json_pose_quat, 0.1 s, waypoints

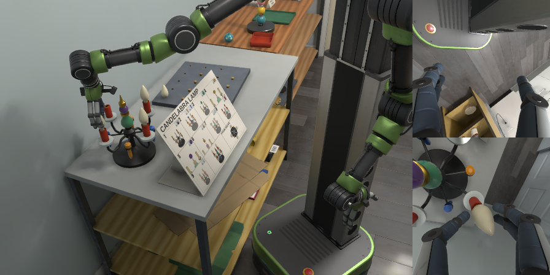R 721 -441 1015, 13 23 -96, 49 83 26, 41, tips 0 -29 146, 12 28 147, -12 29 147. L 20 222 665, -39 0 -92, -92 0 39, 126, tips 0 75 145, 12 -74 147, -12 -74 147. Base. Camera 943 753 1810, -38 -69 -62, -84 53 -7
{"right": {"position": [0.721, -0.441, 1.015], "rotation": [0.033, 0.260, 0.956, 0.129], "gripper": 0.041, "thumb": [0.000, -0.029, 0.146], "index": [0.012, 0.028, 0.147], "middle": [-0.012, 0.029, 0.147]}, "left": {"position": [0.020, 0.222, 0.665], "rotation": [0.141, 0.693, -0.692, -0.141], "gripper": 0.126, "thumb": [0.000, 0.075, 0.145], "index": [0.012, -0.074, 0.147], "middle": [-0.012, -0.074, 0.147]}, "base": [0.000, 0.000, 0.000]}

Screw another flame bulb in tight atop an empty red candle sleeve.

{"right": {"position": [0.723, -0.441, 1.016], "rotation": [-0.006, -0.053, 0.990, 0.131], "thumb": [0.000, -0.028, 0.145], "index": [0.012, 0.029, 0.147]}, "left": {"position": [0.020, 0.221, 0.665], "rotation": [0.138, 0.695, -0.692, -0.138]}, "base": [-0.001, 0.000, 0.000]}
